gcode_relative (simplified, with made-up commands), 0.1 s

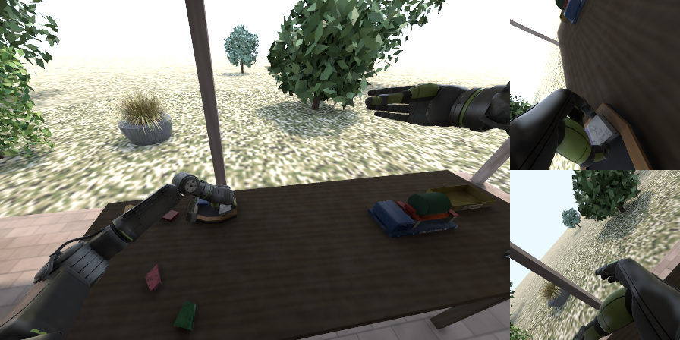R 534 -199 479, 40 90 -15, 91 -42 -8, 96, tips 15 -12 123, 21 106 124, 4 106 125, -13 107 122, -28 104 102. L 572 187 36, 36 8 -93, -24 97 0, 27, tips 16 -17 124, 15 -74 125, 7 -45 63, -10 -43 56, -22 -42 51. Base. Camera 109 10 566, 81 10 -58, 12 -99 0

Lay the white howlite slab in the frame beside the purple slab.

T2 G91 G1 X0.0 Y0.0 Z0.0 A0.0 B0.0 C0.0 S12.6
T2 M100 (thumb) -0.5 5.5 1.4
T2 M100 (index) -0.7 -5.3 1.5
